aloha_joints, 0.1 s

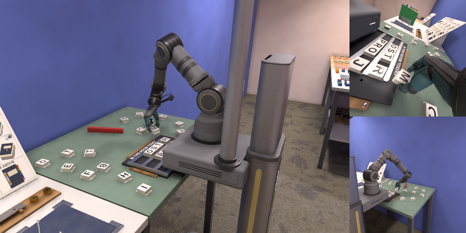R joints -3 42 -36 109 54 80 -133, 355 -62 57, -32 9 -94, 26 97 0, 20, tips 13 17 104, 12 61 105, 6 37 54. Torso joints 549. Base. Camera -265 994 587, 41 -84 -35, -89 -45 3
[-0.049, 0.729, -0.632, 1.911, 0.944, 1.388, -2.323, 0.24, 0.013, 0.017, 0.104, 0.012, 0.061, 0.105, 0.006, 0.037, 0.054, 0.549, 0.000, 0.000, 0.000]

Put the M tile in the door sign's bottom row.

[-0.042, 0.741, -0.677, 1.928, 0.772, 1.437, -2.518, 0.06, 0.013, 0.025, 0.103, 0.013, 0.053, 0.104, 0.006, 0.037, 0.054, 0.550, 0.000, 0.000, 0.000]
